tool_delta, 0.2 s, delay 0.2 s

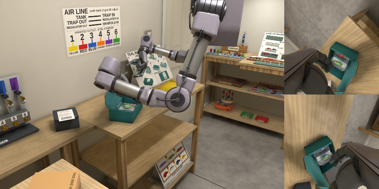R -65 419 1411, -77 36 -52, 59 70 -39, 65, tips 15 6 124, 24 87 126, 5 86 125, -11 40 66, -27 38 59. L -145 419 1114, -40 36 84, -72 -70 -4, 65, tips 15 -6 124, 24 -86 125, 5 -86 125, -11 -40 66, -27 -38 60. Base. Camera 638, 0 38 93, 100 0 0

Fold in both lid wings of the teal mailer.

R507492494484522549499t500500500i500500500m500500500r500500500l500500500 L506507495516522451499t500500500i500500500m500500500r500500500l500500499 B500500500
